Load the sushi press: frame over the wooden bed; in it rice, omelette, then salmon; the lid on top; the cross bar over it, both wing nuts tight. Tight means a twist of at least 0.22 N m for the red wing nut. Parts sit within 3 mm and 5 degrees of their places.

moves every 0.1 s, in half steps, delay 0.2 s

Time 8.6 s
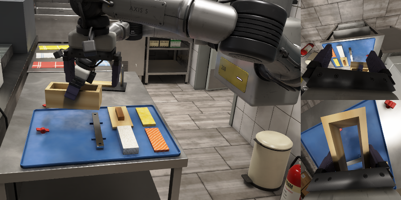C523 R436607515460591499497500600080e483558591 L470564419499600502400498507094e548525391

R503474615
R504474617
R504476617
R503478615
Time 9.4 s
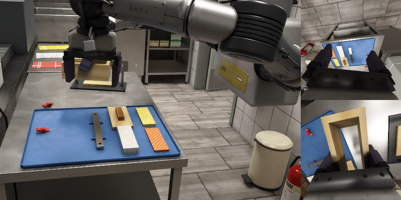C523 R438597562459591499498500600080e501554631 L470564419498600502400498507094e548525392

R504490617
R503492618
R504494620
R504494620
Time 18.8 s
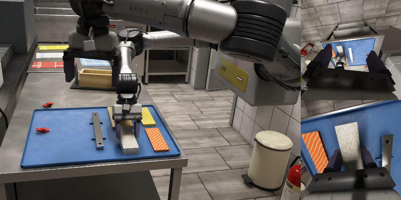C523 R488636483508594466403500476052e482575578 L470564418499600502400498507094e548525391

hold
R500500500500500500497
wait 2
R500488500
R500472503
R495448512499504498500
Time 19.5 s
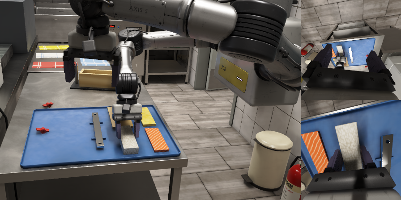C523 R488635483508594466403500476050e482574578 L470564418499600502400498507094e548525391

R488432529500510500500
R477430556500522500500
R470438580500530500500
R466446596500536500500e517460601
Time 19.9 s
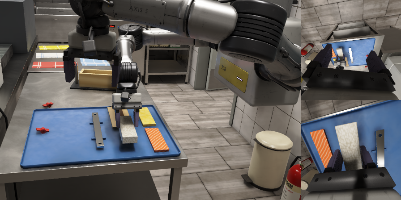C523 R486623488506594465401500483050e482568586 L470564418498600502400498507094e548525391

R463452602500540500500e524464600
R460454604500542500500e531468602
R460458604502540499500e537472597
R460460607502540499500e543478597
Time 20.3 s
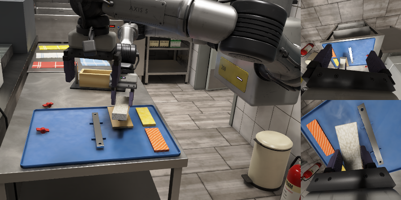C523 R480614506497594465400500507050e485562601 L470564419498600502400498507094e548525391

R461462609500540500500e549478592
R461464609500542500500
R461468609500542500500
R461468609500542500500
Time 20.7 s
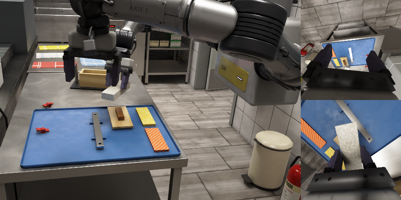C523 R472606528487594467406500535050e494557621 L470564418498600502400498507094e548525391

R458472609500542500500
R459478610502542499500
R459480610502540499500e556496557
R461482609500540500500e553492547
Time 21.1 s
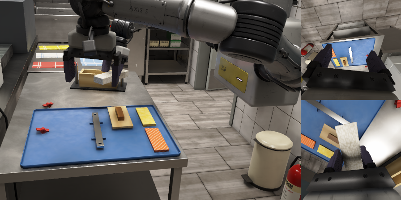C523 R464600551479594472421500561050e505556637 L470564418498600502400498507094e548526392

R461482609501542502500
R461488612501542502500
R462490610500542500500
R462494610500542500500
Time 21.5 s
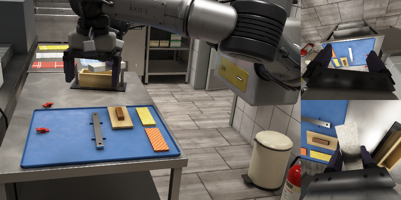C523 R456597573472594480442500582050e517555647 L470564418499600502400498507094e548525391

R462494610500542500500
R461498612500542500500
R462502610500540500500
R464508603502538499500
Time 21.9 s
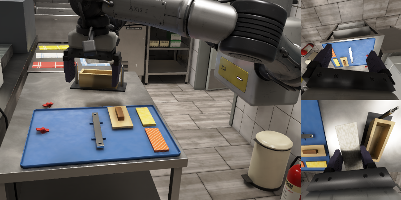C523 R447596599467594490472501596050e527557654 L470564418499600502400498507094e548525391

R469516594500536500500
R476534567501526502500
R485554541501516502500e506506500
R493566516e500506497
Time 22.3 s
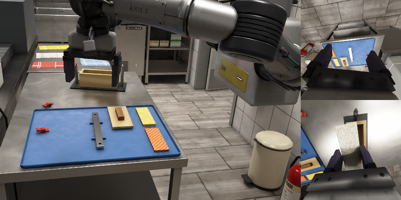C523 R441598617466594497495501600050e529558656 L470564418498600502400498507094e548525391

R498566504e496506498
R500550500500500500500
R500530500
R500514500
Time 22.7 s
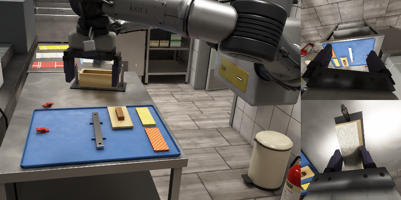C523 R440611620465594499499500600050e529559656 L470564418499600502400498507094e548525391

R500506500
hold
hold
hold
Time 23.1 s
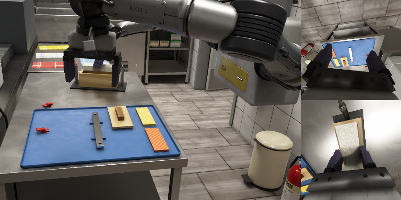C523 R440615620465594499499500600050e529560656 L470564418499600502400498507094e548525391

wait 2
R500502500
R500506500
R500512500502500499500
R500516500
R499520498
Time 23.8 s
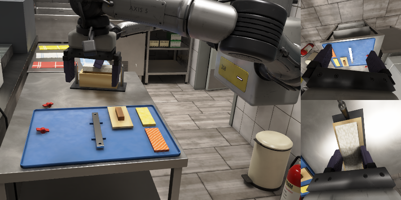C523 R440616620465594500499500600050e529560656 L470564418499600502400498507094e548525391

R500520500
R500518500
R500514500500500500509
hold
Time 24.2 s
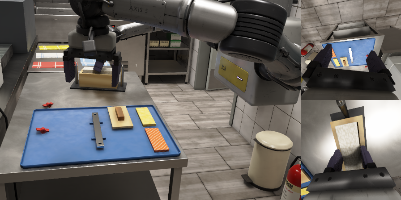C523 R440620620466594500499500600050e528561655 L470564418499600502400498507094e548525391

hold
hold
hold
hold
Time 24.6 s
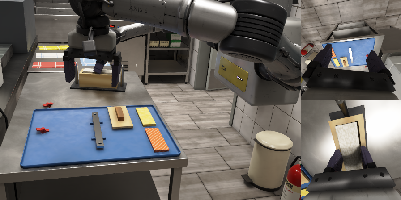C523 R440621620466594500499500600055e528561655 L470564418499600502400498507094e548525391

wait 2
R500490500
R500476500
R502452499
R505438496500498500500
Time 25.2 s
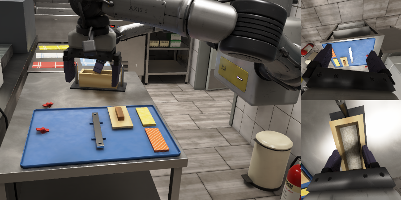C523 R440620620466594500499500600059e528561655 L470564418499600502400498507094e548525391

R511438485500492500500
R520452470500482500500
R532472455502472499500
R540490442502466499500
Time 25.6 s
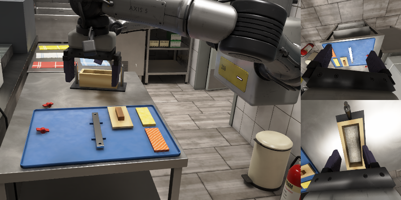C523 R442607617465594498493500600059e530559656 L470564419499600502400498507094e548525391

R546502433500462497500
R547506432499460498503
R547508432499460498500
R548508433499460498500
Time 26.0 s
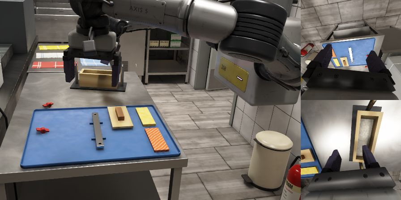C523 R451607604468594490468499595059e532559657 L470564418499600502400498507094e548525391

R548510433500460497500
R548512433502460499500
R549514430502458499500e486496493 Le498500501
R549514430499458498500e484494490
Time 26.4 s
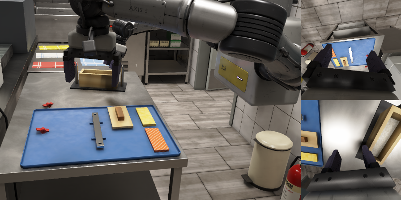C523 R461609591473595482443499582059e531560657 L470564418499600502400498507094e548525391

R548514433499460498500
R550518435502460499500
R550522435502460499500
R548522433502460499500
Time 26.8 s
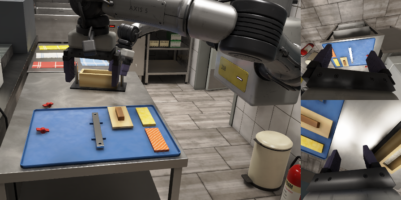C523 R470611578479595476424500565062e529559655 L470564419499600502400498507094e548525392

R548522433502460499500
R548522433502460499500
R550524435499460498500e459502469
R550526435499460498500
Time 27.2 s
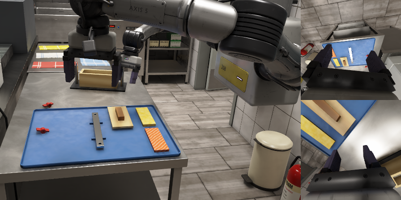C523 R480616565487595472409499541062e522560651 L470564419499600502400498507094e548525391

R550528435500460500500
R548530433502460499500
R548532433502460499500
R548530436502460499500
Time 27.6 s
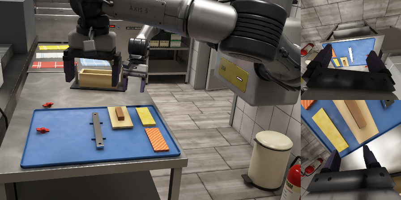C523 R491622549497595470400500510062e510563642 L470564419499600502400498507094e548525392

R545530441500462500500
R541528447500466500500e458514447
R529520463500476500500e470508458
R518510477500486500500
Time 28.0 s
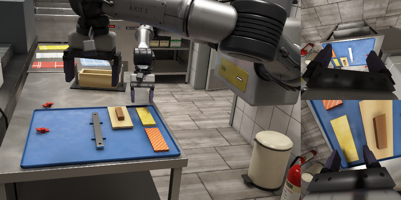C523 R499628538504596471401500486062e502566633 L470564418499600502400498507094e548525392

R508506491
R505502496500498500500
hold
R500500500
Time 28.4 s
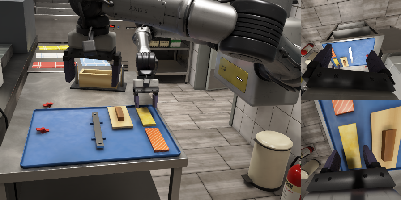C523 R503630534507596472403500477062e498567627 L470564419499600502400498507094e548525392

hold
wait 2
R500510500
R500522500
R501536502
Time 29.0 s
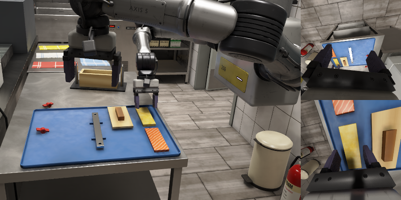C523 R503630534507596472403500476062e498567627 L470564418499600502400498507094e548525392

R501542502
R500534500
R500520500
R500508500
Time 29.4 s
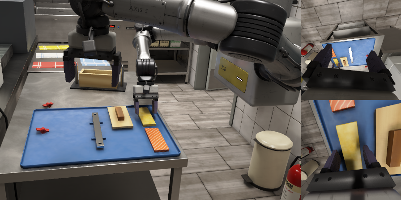C523 R503638534507596472403500476062e498572626 L470564418499600502400498507094e548525392

hold
hold
R500500500500500500497
hold
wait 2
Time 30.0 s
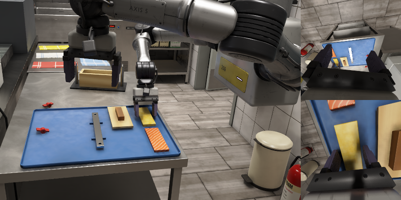C523 R503639534507596472403500476062e498572626 L470564418499600502400498507094e548525392

R500500500500500500497
hold
R500500500500500500497
hold
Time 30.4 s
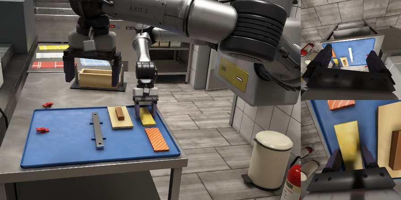C523 R503639534507596472403500476056e498572626 L470564418499600502400498507094e548525392

R500500500500500500497
hold
R500500500500500500497
hold
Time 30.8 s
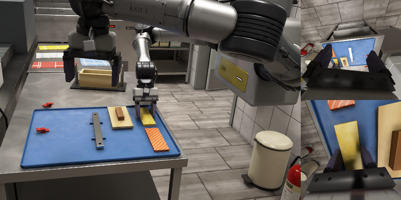C523 R503639534507596472403500476051e498572626 L470564418499600502400498507094e548525392

R500500500500500500497
hold
R500500500500500500497
R500498500
R498488501
R495474504500502500500
R486458517500510500500
R475448532500520500497e522464536
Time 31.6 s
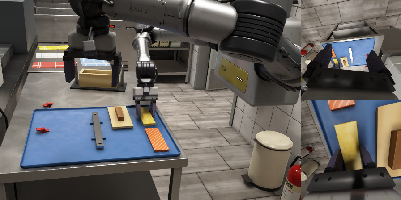C523 R503638534507596472403500476049e498572626 L470564418499600502400498507094e548525392

R460448549500530500500
R452454561500538500500
R449460567500542500500
R450462568500542500500
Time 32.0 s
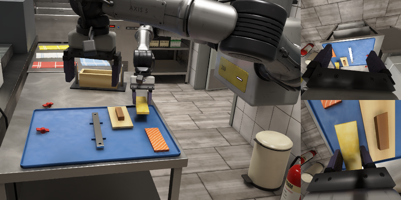C523 R497628542502596471400500492049e502566633 L470564418498600502400498507094e548525392

R450464568500542500500
R450466568500542500500
R452468567500540500500
R449470569501540502500e540484532
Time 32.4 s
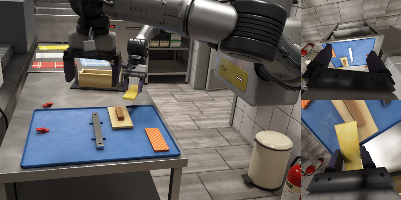C523 R485619557493596471403500526049e516562647 L470564419498600502400498507094e548525392

R449472569500542500500
R449474569500542500500
R450476568500542500500
R450476568501542502500
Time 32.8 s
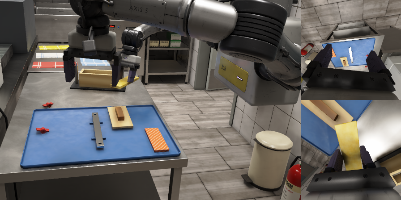C523 R476614570486596474413501549049e522560651 L470564418498600502400498507094e548525391

R450478568500542500500
R450480568500540500500
R449482569500542500500
R449484569503542500500
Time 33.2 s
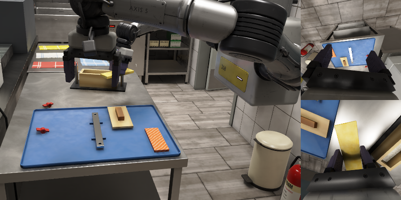C523 R466610584479596479431501573049e528559655 L470564418499600502400498507094e548525391

R449486569502542499500
R450486568500540500500
R451490570500542500500
R451492570501542502500
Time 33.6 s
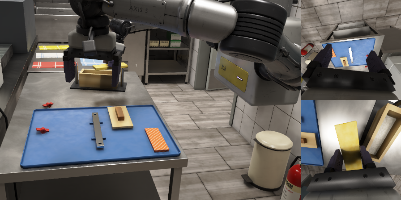C523 R454606600474596488459501591049e531559656 L470564418498600502400498507094e548525391

R451494570501542502500
R452498567501540502500e491492495 Le498500501
R460512558500534500500
R471526543500526500500
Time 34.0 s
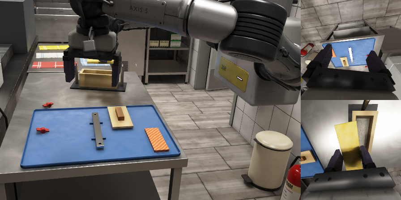C523 R445605614471596496487500599049e529558656 L470564418499600502400498507094e548525391

R484548524500514500500
R492560509
R498550501
R500530500
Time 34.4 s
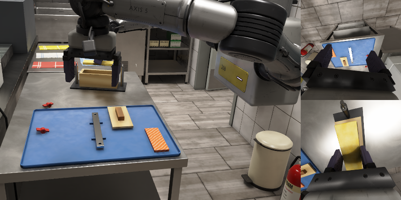C523 R441612620471596499499500600049e528559655 L470564419499600502400498507094e548525392

R500512500
R500506500
hold
hold
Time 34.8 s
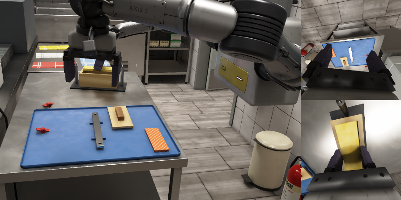C523 R440618620471596499499500600049e527561654 L470564419499600502400498507094e548525392

hold
R500502500
R500506500501502502500
R501512502
R501514502
R500514500
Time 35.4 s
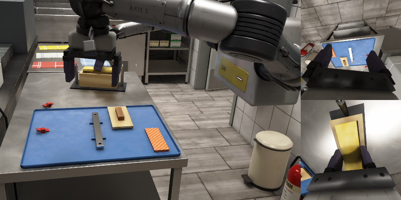C523 R441619620471596500499500600049e527561654 L470564418499600502400498507094e548525392

R500510500500500500510
hold
hold
R500500500
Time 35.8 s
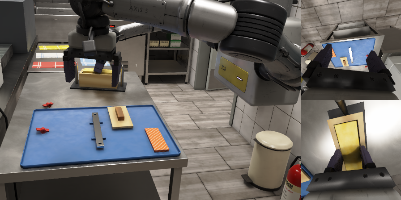C523 R441621620470595500500500600049e527561654 L470564418499600502400498507094e548525392

hold
hold
hold
hold
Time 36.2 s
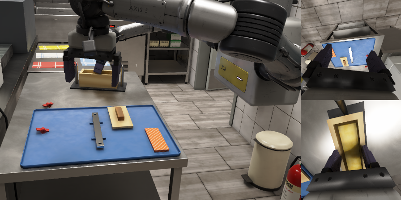C523 R441622620470595500500500600059e527561654 L470564418499600502400498507094e548525392

R500488500
R500474500
R502452499
R505438493500496500500
R512438477500490500500
R522452455500482500500
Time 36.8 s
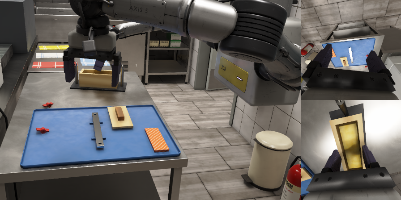C523 R441615620470595500500500600059e528560655 L470564418499600502400498507094e548525392

R536472428500472500500
R546490409500466500500
R553502398500462500500e492494494
R556506396499460498503e488494492
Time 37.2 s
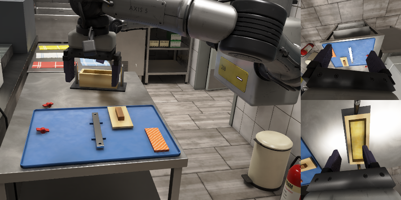C523 R446606609470595496485499599059e529559655 L470564419499600502400498507094e548525392

R556508396499458498500e483494489
R554510397500458500500
R556510396498458501500
R556512396497460500500
